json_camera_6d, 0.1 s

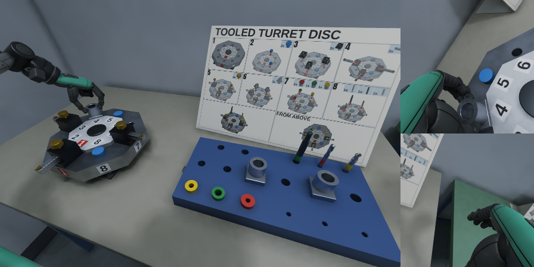R 476 -9 105, 4 76 64, 67 -50 55, 96, tips 15 -12 123, 21 106 124, 4 106 125, -13 107 122, -28 104 102. L -397 -96 621, 2 75 66, -73 46 -51, 33, tips 15 -23 124, 24 -70 125, 6 -71 125, -10 -43 56, -22 -42 51. Base. Head 17 32. Camera 387, -4 -76 -64
{"right": {"position": [0.476, -0.009, 0.105], "rotation": [-0.740, -0.412, 0.531, 0.671, -0.497, 0.550], "gripper": 0.096, "thumb": [0.015, -0.012, 0.123], "index": [0.021, 0.106, 0.124], "middle": [0.004, 0.106, 0.125], "ring": [-0.013, 0.107, 0.122], "little": [-0.028, 0.104, 0.102]}, "left": {"position": [-0.397, -0.096, 0.621], "rotation": [0.680, 0.473, -0.560, -0.733, 0.455, -0.505], "gripper": 0.033, "thumb": [0.015, -0.023, 0.124], "index": [0.024, -0.070, 0.125], "middle": [0.006, -0.071, 0.125], "ring": [-0.010, -0.043, 0.056], "little": [-0.022, -0.042, 0.051]}, "base": [0.000, 0.000, 0.000], "head": [0.300, 0.555]}

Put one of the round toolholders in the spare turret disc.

{"right": {"position": [0.477, -0.009, 0.104], "rotation": [-0.740, -0.413, 0.530, 0.672, -0.497, 0.550], "gripper": 0.096, "thumb": [0.015, -0.012, 0.123], "index": [0.021, 0.106, 0.124], "middle": [0.004, 0.106, 0.125], "ring": [-0.013, 0.107, 0.122], "little": [-0.028, 0.104, 0.102]}, "left": {"position": [-0.396, -0.092, 0.623], "rotation": [0.680, 0.474, -0.559, -0.733, 0.456, -0.505], "gripper": 0.018, "thumb": [0.019, -0.056, 0.112], "index": [0.022, -0.053, 0.120], "middle": [0.006, -0.054, 0.119], "ring": [-0.011, -0.043, 0.055], "little": [-0.022, -0.042, 0.051]}, "base": [0.000, 0.000, 0.000], "head": [0.299, 0.555]}
